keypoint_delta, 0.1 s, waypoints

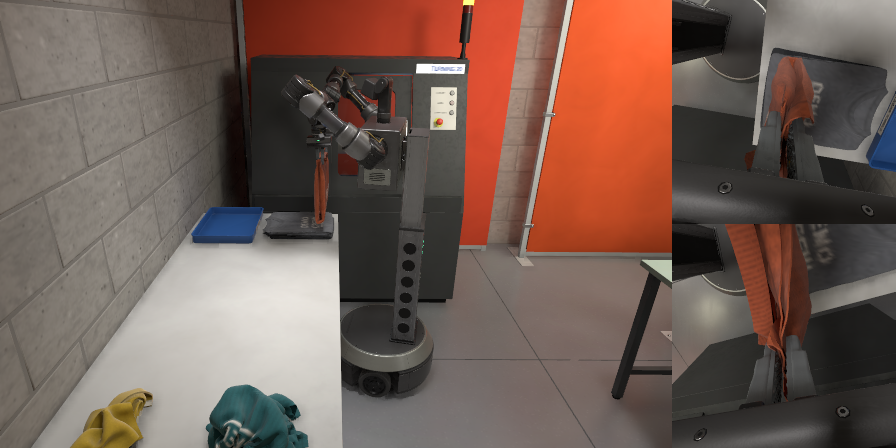R -54 547 2260, 6 100 -1, -100 6 6, 7. L -67 548 2050, 5 100 0, -100 5 6, 8. Base. Camera 934, 0 39 92, 100 -1 0

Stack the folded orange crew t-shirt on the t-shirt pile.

R511507501497500500506500499 L517507500508500500499500501 B500500500
